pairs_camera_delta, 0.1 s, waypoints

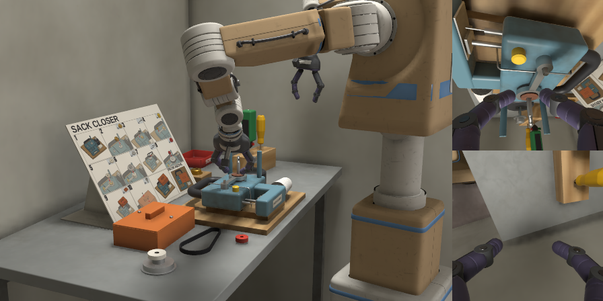R 279 -188 1951, -3 96 27, -72 -21 66, 58, tips 0 -38 146, 0 37 147. L 22 50 1492, 7 63 77, -99 -8 15, 27, tips 0 22 146, 0 -22 147. Base. Camera 512, 0 -97 -23

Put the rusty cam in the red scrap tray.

R: position x=+0 y=+0 z=+0 rotation rx=-0.6 ry=-0.3 rz=+0.1 grip=+1 thumb thumb_x=+0 thumb_y=+0 thumb_z=+0 index index_x=+0 index_y=+1 index_z=+0 | L: position x=-3 y=-7 z=+14 rotation rx=-12.7 ry=+4.1 rz=+3.8 grip=+1 thumb thumb_x=+0 thumb_y=+0 thumb_z=+0 index index_x=+0 index_y=+0 index_z=+0 | base forward=+0 left=+0 turn_left=+0.0
